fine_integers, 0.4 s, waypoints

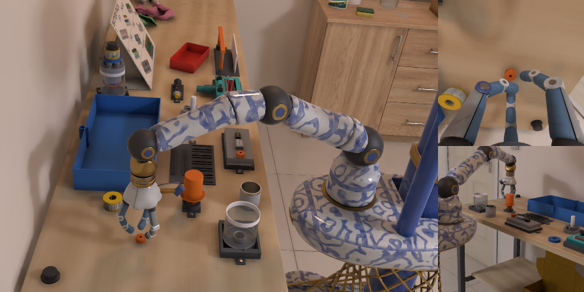R 648 200 49, 0 1 -100, 35 93 1, 23, tips 0 6 132, 23 13 147, -23 13 147. Base. Camera 574 1213 994, -8 -83 -56, -100 3 9
64791,20021,4894,-5662,-30898,-199,2330,0,568,13238,2292,1338,14660,-2327,1316,14666,0,0,0

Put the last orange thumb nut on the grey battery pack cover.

64792,20021,4895,-5664,-30898,-200,2372,0,-765,13605,2261,1330,14663,-2321,1299,14671,-1,9,0
